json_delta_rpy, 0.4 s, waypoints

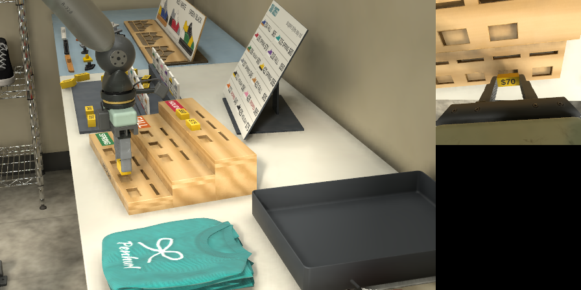R 513 -44 62, 0 0 -100, 10 -99 0, 43. Base. Camera 394 -1431 612, 21 91 -35, 97 -23 -2

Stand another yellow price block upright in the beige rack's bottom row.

{"arm": {"position": {"x": 1.2, "y": 0.8, "z": -13.1}, "rotation": {"roll": 0.0, "pitch": 0.0, "yaw": 0.1}, "grip": 0.34}}
